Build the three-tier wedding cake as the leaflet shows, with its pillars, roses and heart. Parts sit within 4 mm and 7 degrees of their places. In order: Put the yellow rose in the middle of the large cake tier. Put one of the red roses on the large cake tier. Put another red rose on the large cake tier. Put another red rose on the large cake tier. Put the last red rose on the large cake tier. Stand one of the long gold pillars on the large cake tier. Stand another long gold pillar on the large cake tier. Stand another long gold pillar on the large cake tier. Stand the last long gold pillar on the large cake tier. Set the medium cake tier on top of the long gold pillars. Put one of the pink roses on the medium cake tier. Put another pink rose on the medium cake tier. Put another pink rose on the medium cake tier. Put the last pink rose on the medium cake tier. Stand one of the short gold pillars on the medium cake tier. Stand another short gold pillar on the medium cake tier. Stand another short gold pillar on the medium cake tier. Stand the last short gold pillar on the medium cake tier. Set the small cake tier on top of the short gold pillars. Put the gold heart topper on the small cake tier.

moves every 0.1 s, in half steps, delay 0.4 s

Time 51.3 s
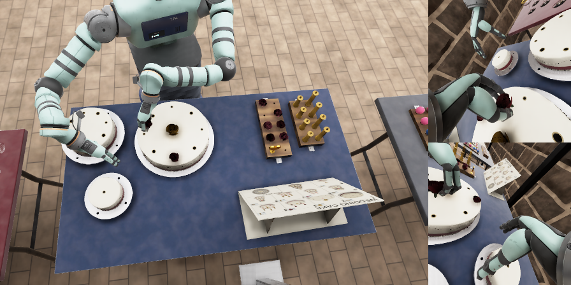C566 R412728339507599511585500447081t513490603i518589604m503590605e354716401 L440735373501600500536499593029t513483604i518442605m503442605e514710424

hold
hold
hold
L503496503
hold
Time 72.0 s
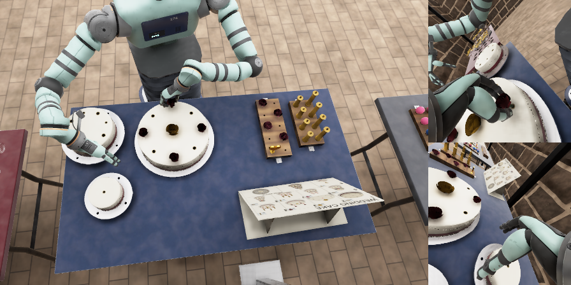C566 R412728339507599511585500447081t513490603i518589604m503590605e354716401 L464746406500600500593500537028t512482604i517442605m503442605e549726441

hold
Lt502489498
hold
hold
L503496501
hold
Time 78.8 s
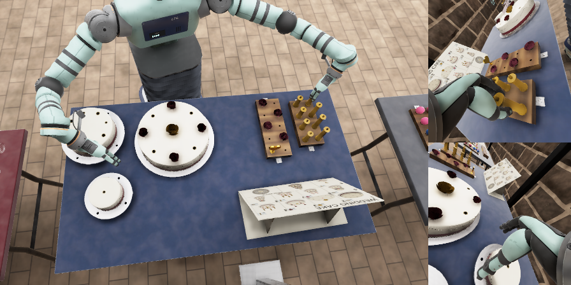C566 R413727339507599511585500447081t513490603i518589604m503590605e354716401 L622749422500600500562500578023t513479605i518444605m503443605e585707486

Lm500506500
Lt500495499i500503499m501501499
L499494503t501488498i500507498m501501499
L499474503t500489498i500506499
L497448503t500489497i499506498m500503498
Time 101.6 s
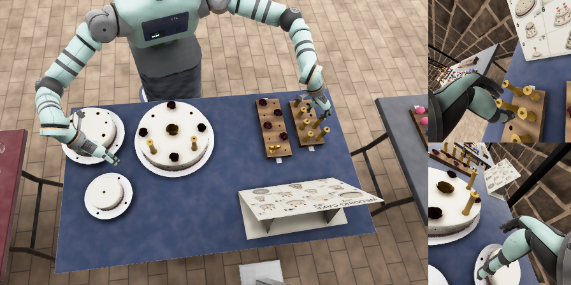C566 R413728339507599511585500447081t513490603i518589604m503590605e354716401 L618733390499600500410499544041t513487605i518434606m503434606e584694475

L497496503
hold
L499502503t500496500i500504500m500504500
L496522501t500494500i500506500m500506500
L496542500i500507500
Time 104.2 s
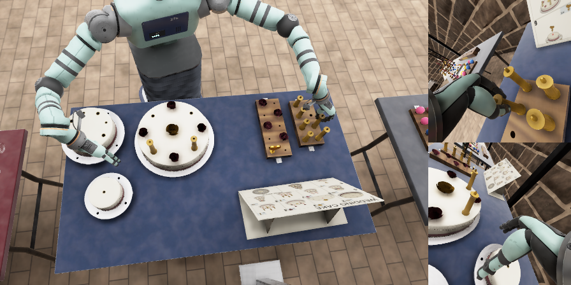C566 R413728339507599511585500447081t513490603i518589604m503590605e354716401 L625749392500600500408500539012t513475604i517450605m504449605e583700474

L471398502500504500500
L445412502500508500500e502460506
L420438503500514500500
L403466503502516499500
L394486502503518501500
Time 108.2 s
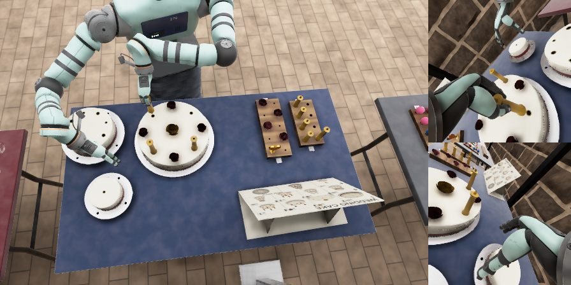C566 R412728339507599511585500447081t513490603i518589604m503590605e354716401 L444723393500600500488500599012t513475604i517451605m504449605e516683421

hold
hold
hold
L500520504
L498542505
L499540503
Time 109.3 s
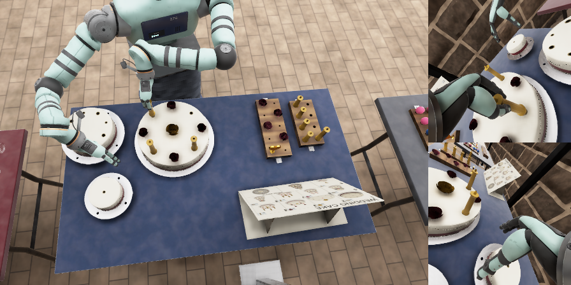C566 R412728339507599511585500447081t513490603i518589604m503590605e354716401 L444731393500600500488500599012t513475604i517451605m504449605e516689421

hold
hold
Lt500492498i500505499m500503499
L501494502t500499500i499500500m500501500
Lt500501500i500499500m500499500
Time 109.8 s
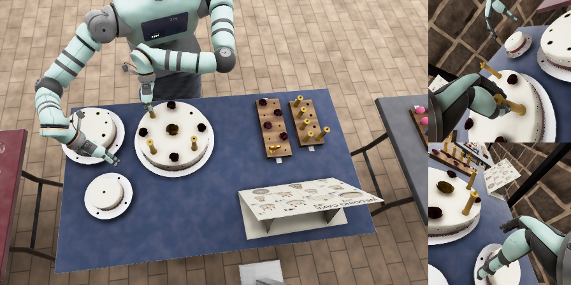C566 R412728339507599511585500447081t513490603i518589604m503590605e354716401 L444734394500600500488500599012t513475604i518451605m503449605e516692421

Lt500501500i500499500m500498500
Lt500502500i500498500m500498500
Lt500502500i500497500m500497500
Lt500508500i500490500m500492500
Lt500510500i500487500m500488500
Lt500508500
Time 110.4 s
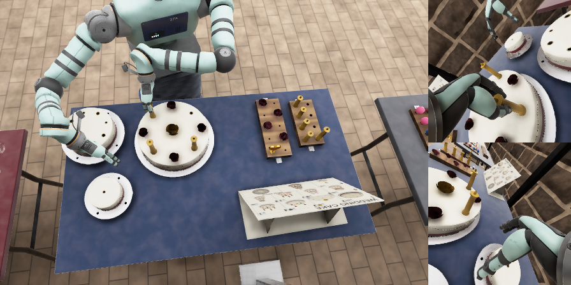C566 R412728339507599511585500447081t513490603i518589604m503590605e354716401 L444734393500600500488500599017t513477605i518448606m503447605e516692421

hold
hold
L501492504
L501468504
L505444502
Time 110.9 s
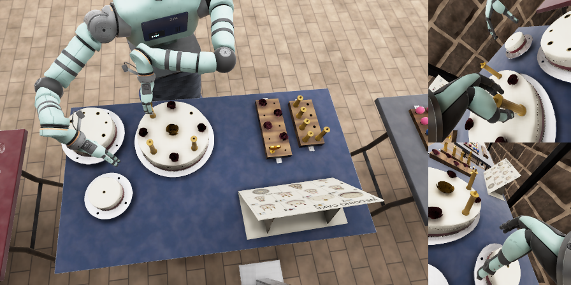C566 R412728339507599511585500447081t513490603i518589604m503590605e354716401 L444734393500600500488500599039t513487605i518435606m503435605e516692421

L534444500500498500500
L568458498500494500500e559480508
L592478495500492500500e580500514
L607496494500492500500e590514522
L609504493500490500500e592520529
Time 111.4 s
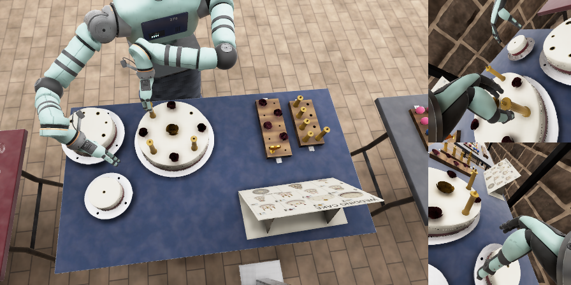C566 R412728339507599511585500447081t513490603i518589604m503590605e354716401 L447725393500600500488500599040t513487605i518435606m503435605e519685421

L609506493501490497500e588522535
L611506494501490497500e589526543
L611506494500490500500
L610504492500490500500
L610504492499492498500
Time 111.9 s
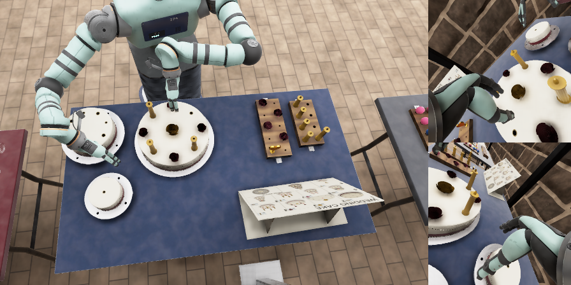C566 R412728339507599511585500447081t513490603i518589604m503590605e354716401 L475724391500600500479500598040t513487605i518435606m503435605e544687428

L609504493499492498500e564528561
L609504493499490498500e556528562
L609504493499490498500e551522562
L610506492500490500500e545518562
L610506492500490500500e538514560
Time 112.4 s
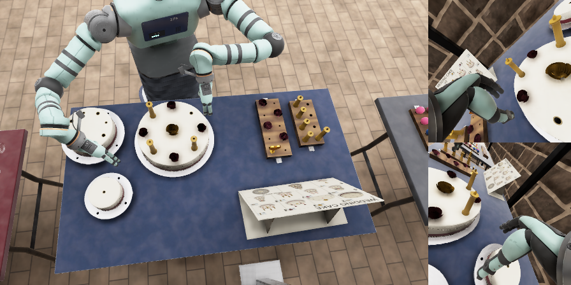C566 R412728339507599511585500447081t513490603i518589604m503590605e354716401 L506726388500600500471500596040t513487605i518435606m503435605e566694444

L609504493499490498500e532510556
L609504495499492498500
L609504493500492500500
L609504493500490500500
L609504493499490498500
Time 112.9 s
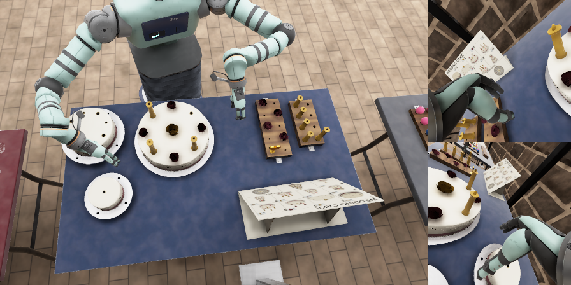C566 R412728339507599511585500447081t513490603i518589604m503590605e354716401 L536728385500600500463500593040t513487605i518435606m503435605e578698461

L609504493499490498500
L609504493499490498500
L609504493499490498500
L609504493500492500500
L608504491500492500500
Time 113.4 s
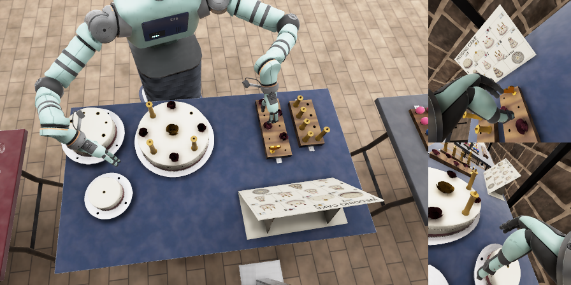C566 R412728339507599511585500447081t513490603i518589604m503590605e354716401 L567730383500600501455499589040t513487605i518435606m503435605e583698473

L606504492499490498500
L606504492497490499500
L608504491497490499500
L608504491499490498500
L602506491499492498500
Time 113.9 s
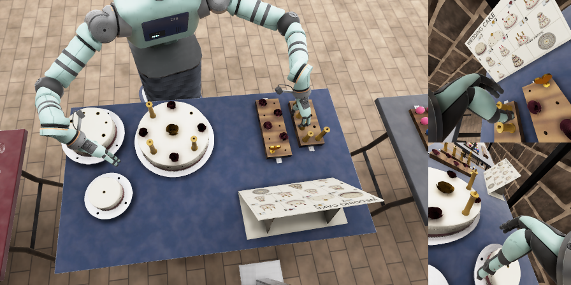C566 R413728339507599511585500447081t513490603i518589604m503590605e354716401 L598732380499600501447499585040t513487605i518435606m503435605e583699474

L573516494499494498500
L540524498
L516516498499498496500
hold
hold
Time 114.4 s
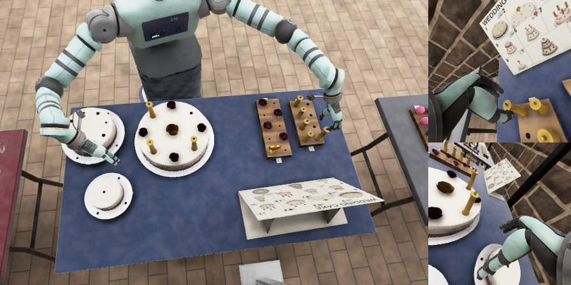C566 R413728339507599511585500447081t513490603i518589604m503590605e354716401 L625735378499600500441499581040t513487605i518435606m503434605e578699462

hold
hold
hold
L495496504
L493496505
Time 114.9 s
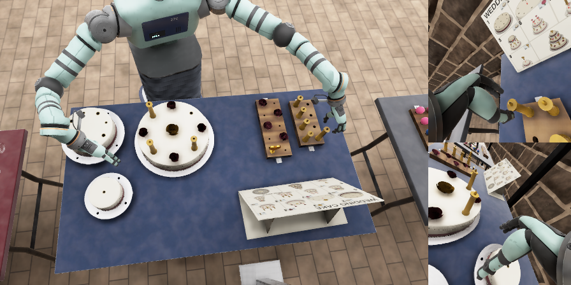C566 R412728339507599511585500447081t513490603i518589604m503590605e354716401 L628737378500600500440500580040t513487605i518435606m503434605e577699461

hold
hold
L498524501t500496500i500503500m501502500
L500548500t500492500i500506500m501505500
L501550502m500505500
L500540504t500494500i500507500m500505500
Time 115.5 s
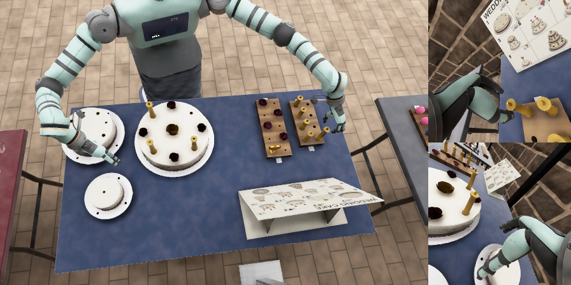C566 R413727339507599511585500447081t513490603i518589604m503590605e354716401 L627737378500600500440500580040t513487605i518435606m503434605e578700461

L497520503500500500500t500494500i500507500m500505500
L497504503t500495500i500507500m500505500
Lt500495500i500507500m500505500
Lt500495500i500507500m500505500
Lt500499500i500502500m500506500
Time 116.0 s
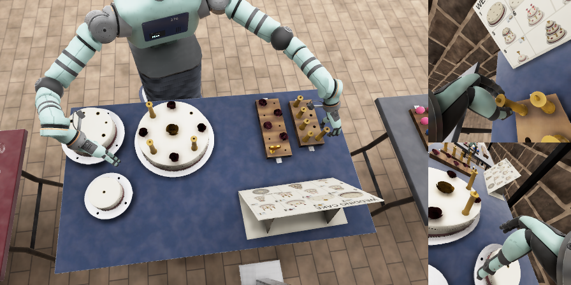C566 R413728339507599511585500447081t513490603i518589604m503590605e354716401 L628749377500600500440500580025t513479605i518442606m504440605e576705460

Li500501499m500506500
Lt500497499i500503499m500501500
Lt501489497i499509498m500501499
Lt502484496i499511497m500502498
Lt502484496m500504498
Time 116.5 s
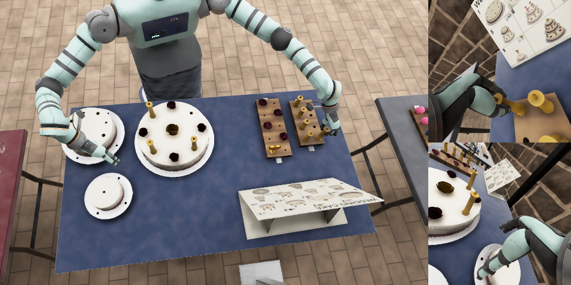C566 R412728339507599511585500447081t513490603i518589604m503590605e354716401 L627749377500600500440500580015t512476605i518448606m504448606e576705460

L500496504t502485496i499511496
hold
hold
hold
L498474505
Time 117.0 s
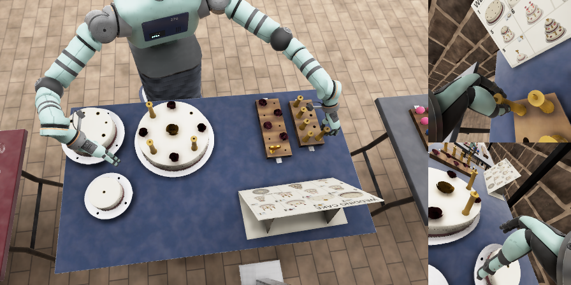C566 R413728339507599511585500447081t513490603i518589604m503590605e354716401 L628749377500600500440500580012t512474605i518450606m503448605e576705460

L498446505
L497418503
L491398504500502500500
L466400507500508500500
L440416510500514500500
L420440514500520500500t502484495i499511496m501505498e519484538
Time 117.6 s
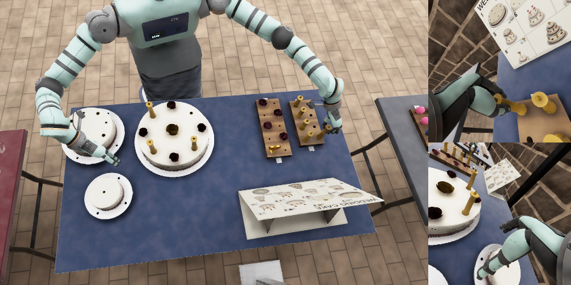C566 R413728339507599511585500447081t513490603i518589604m503590605e354716401 L628742378500600500440500580012t512474605i518450606m503448605e577700461

L404462517501526502500t502483494i499513495
L396480518501528502500t502481493i499514495m500506497
L391494518501528502500
L391498518501530504500
L389498519501530504500t503482494
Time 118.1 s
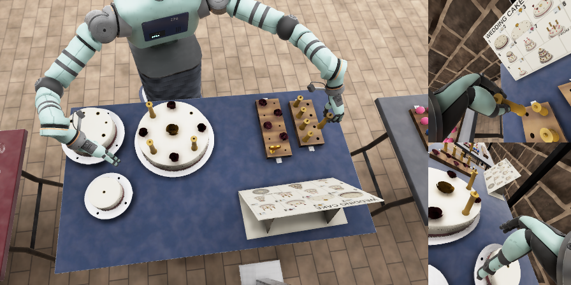C566 R413727339507599511585500447081t513490603i518589604m503590605e354716401 L613720379501600500451501587012t512474605i518450606m504448605e582694470

L389498517501530502500
L391498518501530502500
L391498518501528504500
L389498517501528504500
L389498517499530503500
